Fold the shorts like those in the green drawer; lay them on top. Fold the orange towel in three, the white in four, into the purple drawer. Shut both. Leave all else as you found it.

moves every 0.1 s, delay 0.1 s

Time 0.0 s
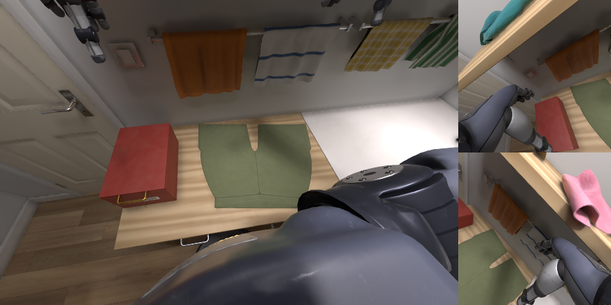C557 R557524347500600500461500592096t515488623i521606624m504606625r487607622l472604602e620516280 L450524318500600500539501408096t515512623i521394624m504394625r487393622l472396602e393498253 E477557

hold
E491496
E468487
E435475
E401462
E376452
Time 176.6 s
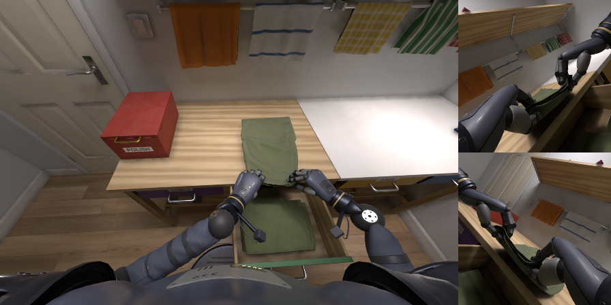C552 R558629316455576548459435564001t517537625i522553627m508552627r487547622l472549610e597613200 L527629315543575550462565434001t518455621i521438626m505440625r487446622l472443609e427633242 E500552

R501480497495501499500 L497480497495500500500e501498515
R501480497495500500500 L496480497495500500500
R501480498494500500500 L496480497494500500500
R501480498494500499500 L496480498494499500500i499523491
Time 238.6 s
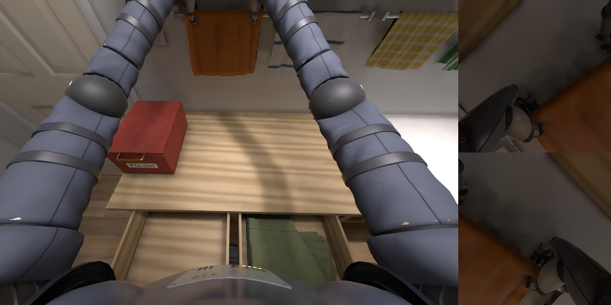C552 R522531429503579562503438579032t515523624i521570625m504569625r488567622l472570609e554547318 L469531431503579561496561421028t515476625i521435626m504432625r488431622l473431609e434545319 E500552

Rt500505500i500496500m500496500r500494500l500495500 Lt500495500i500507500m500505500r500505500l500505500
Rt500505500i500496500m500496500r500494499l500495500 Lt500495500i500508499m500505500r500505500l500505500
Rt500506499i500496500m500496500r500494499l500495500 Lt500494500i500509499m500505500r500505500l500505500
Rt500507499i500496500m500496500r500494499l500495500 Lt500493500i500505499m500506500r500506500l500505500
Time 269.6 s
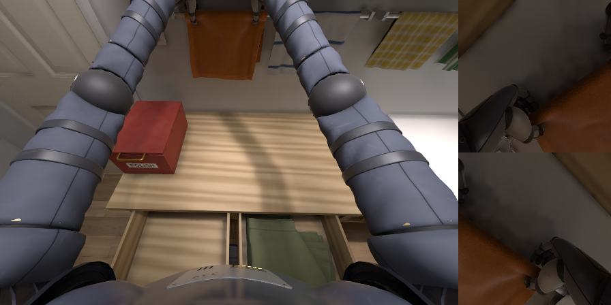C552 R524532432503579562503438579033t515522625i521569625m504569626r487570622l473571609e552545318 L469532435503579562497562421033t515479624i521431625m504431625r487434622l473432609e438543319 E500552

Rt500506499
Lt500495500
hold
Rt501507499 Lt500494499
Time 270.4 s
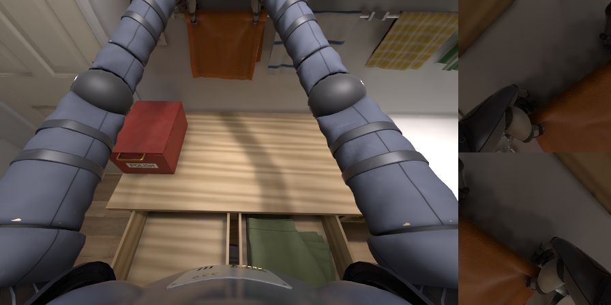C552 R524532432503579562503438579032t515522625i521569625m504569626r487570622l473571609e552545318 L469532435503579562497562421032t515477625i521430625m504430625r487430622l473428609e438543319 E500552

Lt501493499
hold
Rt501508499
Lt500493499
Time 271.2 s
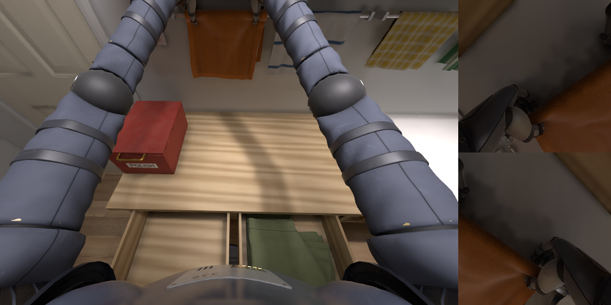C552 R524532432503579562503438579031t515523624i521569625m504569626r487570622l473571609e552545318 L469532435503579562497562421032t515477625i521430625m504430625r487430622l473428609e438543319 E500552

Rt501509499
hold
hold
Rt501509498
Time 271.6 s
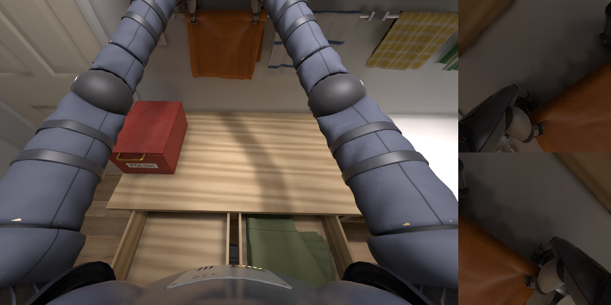C552 R524532432503579562503438579031t515523625i521569625m504569626r487570622l473571609e552545318 L469532435503579561497562421031t515476624i521430625m504430625r487430622l473428609e438543319 E500552

Lt501493499
hold
hold
hold
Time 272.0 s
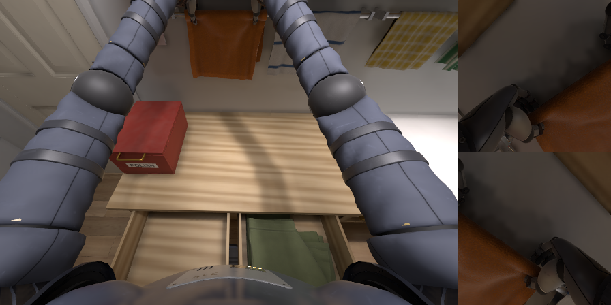C552 R524532432503579562503438579031t515524624i521569625m504569626r487570622l473571609e552545318 L469532435503579562497562421031t515476624i521430625m504430625r487430622l473428609e438543319 E500552

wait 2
Rt502509498
hold
Rt501507499i500499500m500499500r500499500l499499500 Lt500496500i500501500m500501500r500501500l500501500
R500499501t500506499i500498499m500498499r500493500l499494500 L500499501r500505500l500505500
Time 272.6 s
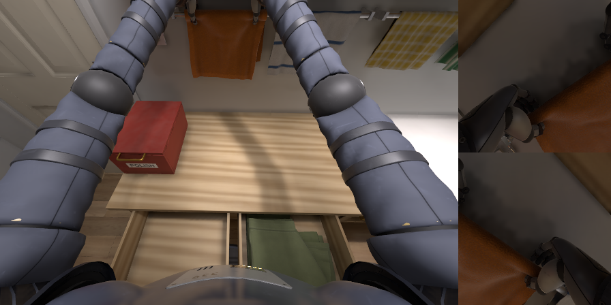C552 R524532432503579562503438579030t515524624i521569625m504569626r487570622l473571609e552545318 L469532435503579562497562421031t515476624i521430625m504430625r487430622l473428609e438543319 E500552

R500500502t499500500i500499500m500499500r500496500l500497500 L500500502t500501500i500500501r500502500l500502500
R500501502t500503500i500499500m500499500r500495500l500495500 L500502503t500497499i500501500r500504500l500505500
R500502502t500501500i500501501r500500499l500501500 L501503503t500499500r501500500l499500500
R500503502t500503500r500498500l500498500 L501503503t500496499i500502499r500503500l500503500
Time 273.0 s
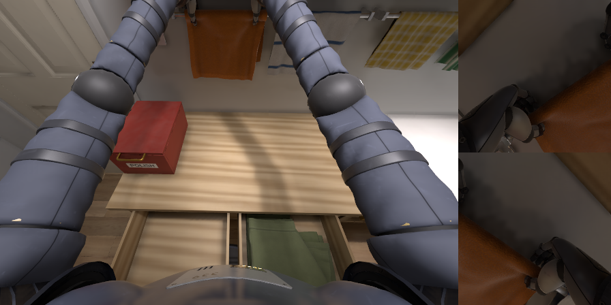C552 R524532433503579562503438579031t515522625i521568625m504568625r487565622l473567609e552545318 L469532435503579562497562421032t515478624i521431626m504431625r487433622l473431609e438543319 E500552

R500503503t501508498i500497499m500498499r500498500l500498500 L500503503t500499500i500501500r500499500l500499500
R500502503t500505500i500497500m500498500r500501500l500501500 L500503503t500498500r500502500l500502500
R500502502t500505499i500497499r500498500l500498500 L500503503t500494499i500502500m500501500
R500502502t500499500i500501500r500501500l500501500 L500503503t500495500i500503500m500504500r500501500l500501500
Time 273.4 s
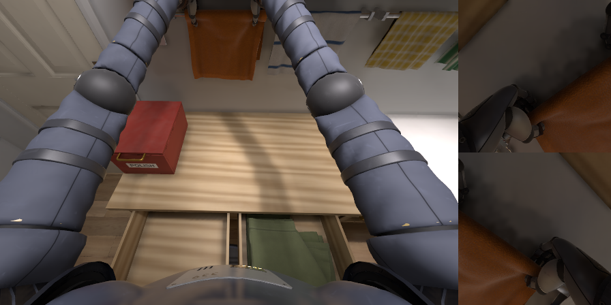C552 R524534434503579562503438579026t515525624i521566625m504566625r487564622l472566609e551544318 L469534436503579562497562421030t515477624i521433625m504431625r487435622l472433609e440543319 E500552

R501502503t500503500i500499500r500496500l500496500 L500503503t500495500l500499500
R501502502t501507499i500497500m500499500 L500503503t500499500i500501500m501500500r500502500l500502500
R500501501t500501500i500501500r501500500l500500499 Lt500493499i500503500m500501500r500503500l500504500
Rt500503500i500501500r501500500l500500499 Lt500498500i500501500r500502500l500502500
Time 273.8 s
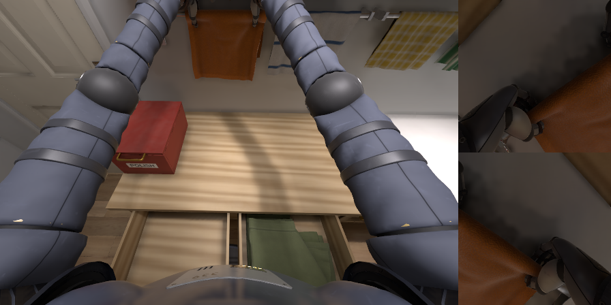C552 R524534435503579562503438579026t515525624i521565625m504565625r487561622l472564609e550544318 L469535438503579562497562421025t515474624i521435625m504435625r487436622l472434609e441542319 E500552

Rt500506499i500499500m500498500r500499500l500499500 Lt500494499i500502500m500501500r500503500l500503500
Rt500504500i500498500m500499500r500503500l500503501 Lt501490498i500504499m500503499
Rt500506499i500499500m500498500r500498500l500498501 Lt501487497
Rt500501500m500501500r500501500l500500501 Lt500499500i500499500m500499500r500499500l500499500
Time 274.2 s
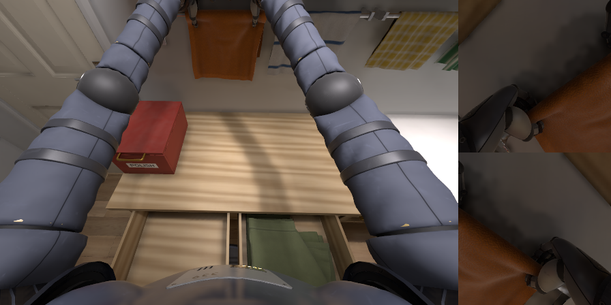C552 R524534435503579562503438579023t515526624i521564625m504564625r488561622l473564609e550544318 L469535438503579562497562421021t515473624i521438625m504436625r487440622l472438609e441542319 E500552

Rt500505499i500499500m500499500r500496500l500496500 Lt500500501i500496501m500498501r500495500l500495500
Rt501509498i500497499m500498499
Rt501513497i500495499m500497499
Ri500497499 Lt500496500
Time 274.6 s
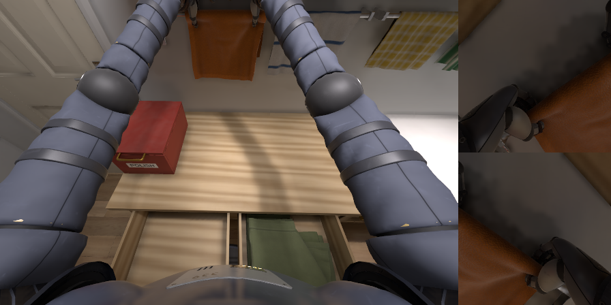C552 R524534435503579562503438579022t515526624i521563625m504563625r488560622l473562610e550544318 L469535438503579562497562421024t515474625i521436625m504435625r488436622l472434609e441542319 E500552

Rt501510498 Lt500495499
Lt500494499
Rt500500501i500504502m500503501r500506500l500506500 Lt500493499
Lt500493499
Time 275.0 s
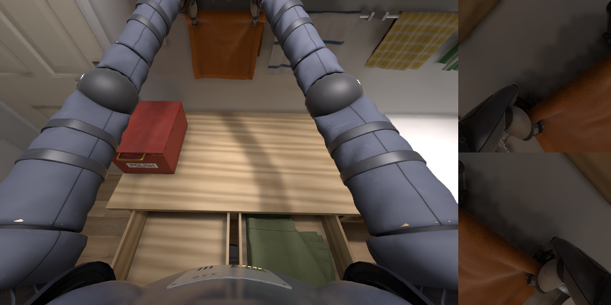C552 R524535435503579562503438579017t515529624i521560624m504561624r488559622l473561610e551545318 L469535438503579562497562421023t515474625i521436625m504435625r487435622l472433609e441542319 E500552

Ri500503501m500503501
Rt500504500 Lt501493499
Rt500506500 Lt501492499
Rt501507499
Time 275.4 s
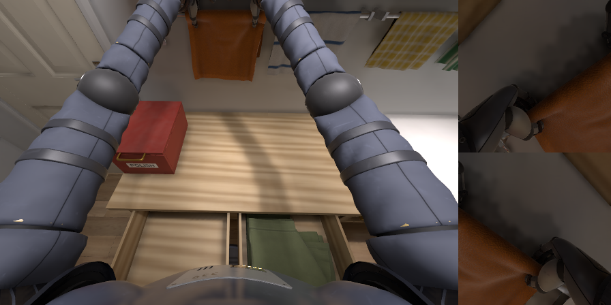C552 R524534435503579562503438578024t515525625i521564625m504564625r488565622l473567610e550544318 L469535438503579562497562421023t515473625i521436625m504435625r487435622l472433609e441543319 E500552

Rt501508499 Lt501492499
Rt501509498 Lt501492498
hold
Rt501509498 Lt501491498
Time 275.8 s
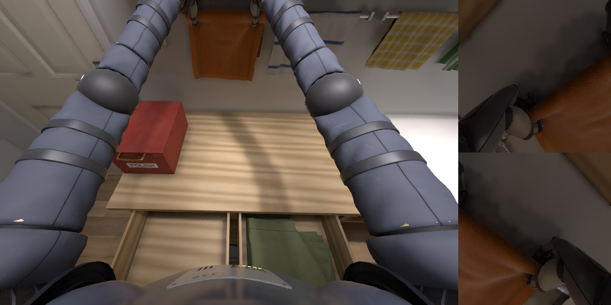C552 R524534435503579562503438579023t515526625i521564625m504564625r488565622l473567610e550544318 L469535438503579562497562421022t515472625i521436625m504435625r487435622l472433609e441543319 E500552

hold
Rt501509498
hold
hold
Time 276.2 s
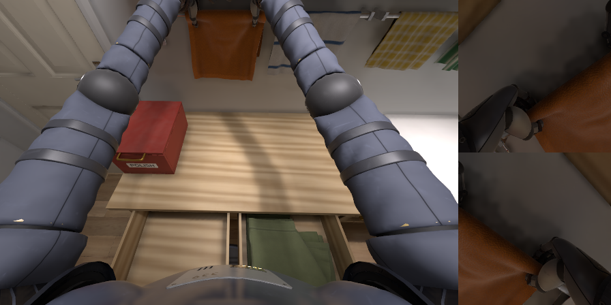C552 R524535435503579562503438579021t515528625i521564625m504564625r488565622l473567610e551545318 L469536438503579562497562422020t515471624i521436625m504435625r487435622l472433609e441543319 E500552

hold
Rt500509499
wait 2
Rt501510498
hold
Lt500493499
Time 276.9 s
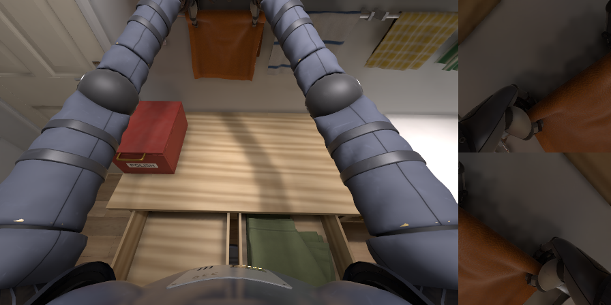C552 R524535435503579562503438579021t515528625i521564625m504564625r488565622l473567610e551545318 L469536438503579562497562422020t515471624i521436625m504435625r487435622l472433609e441543319 E500552

Rt501510498
Rt501510497
Lt500492499
Rt501510497
hold
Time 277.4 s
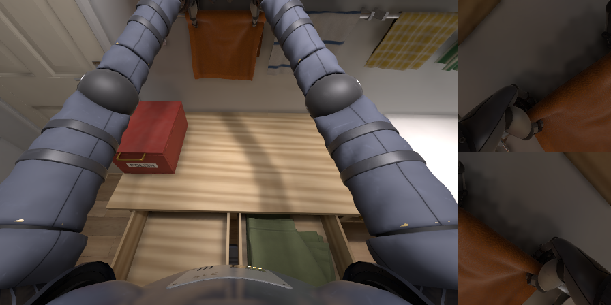C552 R524535435503579562503438578020t515529624i521564625m504564625r488565622l473567610e551545318 L469536438503579562497562422021t515471624i521436625m504435625r487435622l472433609e441543319 E500552

Rt501509498
hold
Rt500503500i500499500m500499500r500495500l500494500 Lt501494499i500501500r500505500l500505500
R500499499t500504499i500497499m500498499r500494500l500493500 L500499499t501492498i500504499m500502499r500506500l500506500
R500500498t500499500i500498500m500499500r500496500l500496500 L500501498t500498500i500502500m500502500r500504500l500504500
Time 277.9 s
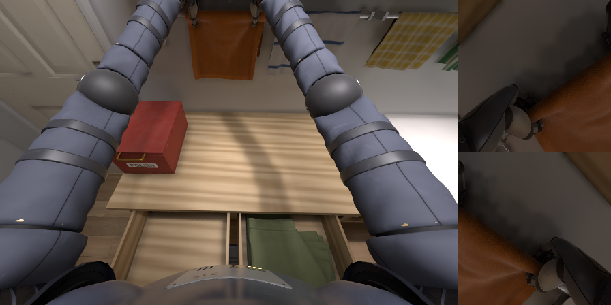C552 R524535435503579562503438578019t515530624i521564625m504564625r488564622l473566610e551545318 L469536438503578562497562422021t515471625i521436626m504435625r487436622l472434609e441543319 E500552

R501501497t500504499m500499499r500497500l500497500 L500501497t501495499i500502500m500501500r500503500l500502500
R501501496t500500501m500499501r500499500l500500499 L500501496t501492498i500503499m500501500l500501500
R500502496t500503500i500496500m500496500 L500502496t501488496i500505498m500503499r500502500l500502500
R499503497t500503500i500495500m500496500r500498500l500498500 L500503496t501490497
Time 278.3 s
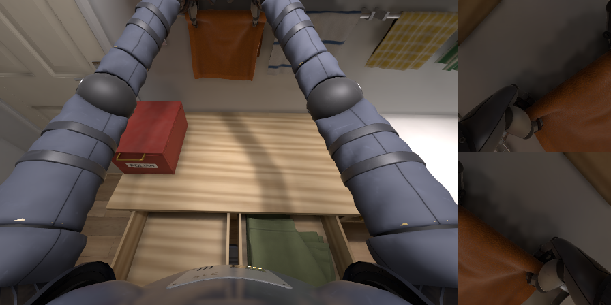C552 R524535433503579562503438578017t515530624i521562625m504563625r488559622l473561610e552547318 L469536436503579562497562422016t515469624i521439625m504437625r487441622l472439609e438545319 E500552

R500503497t500505500i500495500m500495500 L500502496
R500503497t500503500i500499500m500499500r500496500l500496500 L499502496
R500502496t501507498i500498499m500498499r500496500l500496500 L500502496i500502500e492502499
R500502496t501507498i500498499 L500502496r500501500l500501500
